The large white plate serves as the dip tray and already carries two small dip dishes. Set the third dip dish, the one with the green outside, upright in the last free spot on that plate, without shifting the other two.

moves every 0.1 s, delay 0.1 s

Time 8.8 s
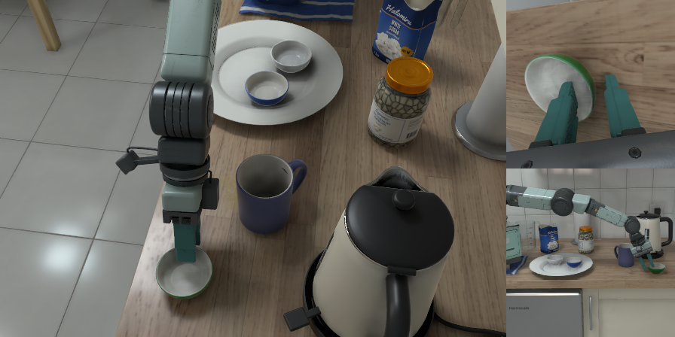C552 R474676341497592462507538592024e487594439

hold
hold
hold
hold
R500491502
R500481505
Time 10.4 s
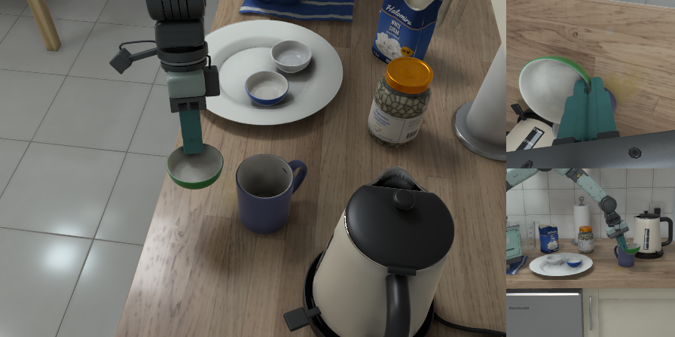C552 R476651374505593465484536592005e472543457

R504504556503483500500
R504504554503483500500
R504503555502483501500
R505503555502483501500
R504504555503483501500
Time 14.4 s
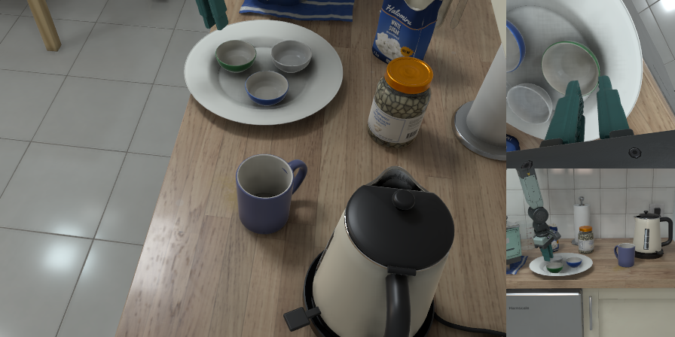C552 R480657460521597487419525552019e456525489

R501486501500499500534e497494520
R500496500e497499507
Re498501501
hold
hold
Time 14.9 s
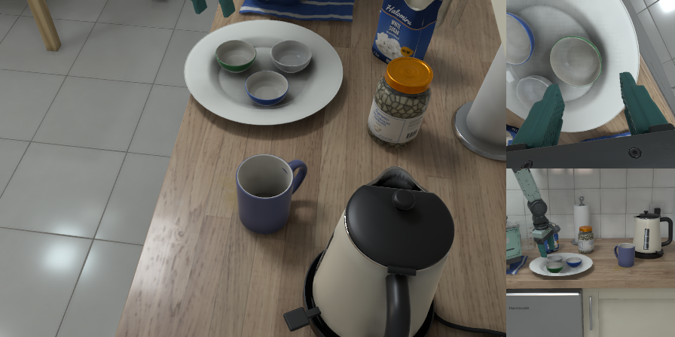C552 R480652460521597487418524552060e454520499

R500500500
hold
hold
hold
hold
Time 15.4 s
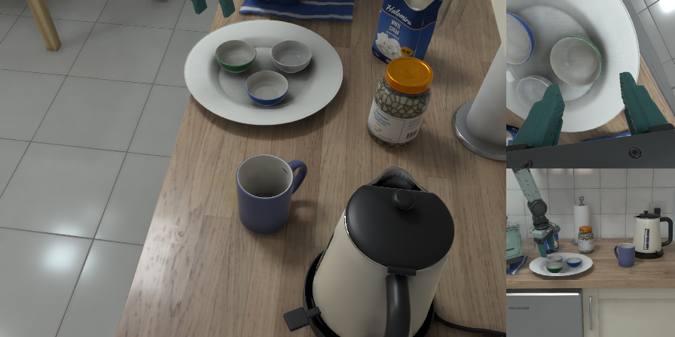C552 R480652460521597487418525552060e454521499

hold
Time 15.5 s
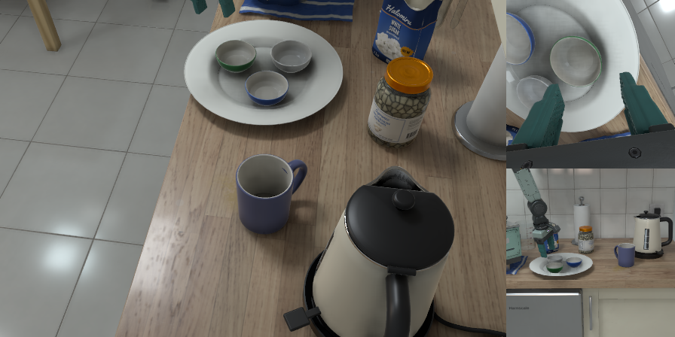C552 R480652460521597487418525552060e454521499

hold
hold
hold
hold
hold
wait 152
done
